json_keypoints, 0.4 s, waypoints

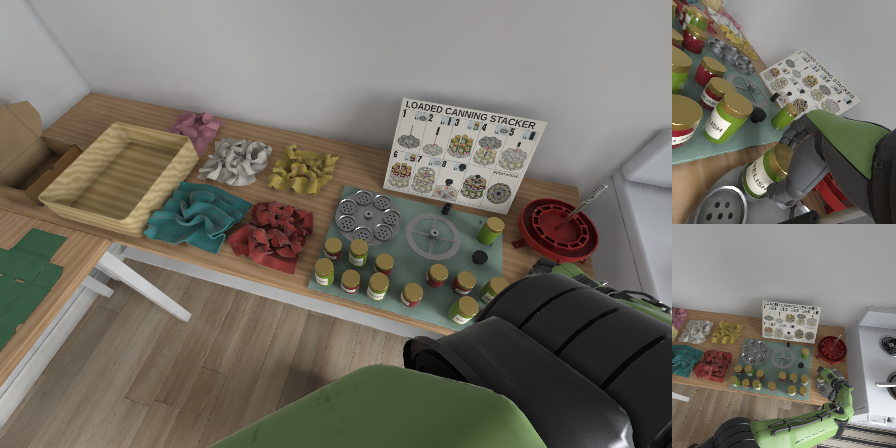R 158 -649 90, 21 -14 -97, 97 -5 22, 60, tips 15 9 124, 24 84 126, 7 84 125, -10 40 66. Base. Head -25 57. Camera 113 -30 853, 49 -23 -84, -42 -91 0
{"arm": {"points": [132.3, -632.6, 205.7, 118.8, -647.3, 80.8, 196.3, -651.7, 98.3], "thumb": [15.0, 9.4, 124.5], "index": [23.9, 84.0, 125.6], "middle": [6.8, 84.0, 125.4], "ring": [-10.2, 39.9, 65.5]}, "base": [0.0, 0.0, 0.000], "head": [-0.437, 0.996]}

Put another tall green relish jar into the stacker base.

{"arm": {"points": [132.4, -631.8, 251.7, 121.0, -652.8, 127.2, 199.1, -636.1, 144.0], "thumb": [15.1, 8.7, 124.4], "index": [23.8, 84.2, 125.6], "middle": [6.7, 84.2, 125.4], "ring": [-10.2, 39.9, 65.7]}, "base": [-0.1, 0.0, 0.000]}
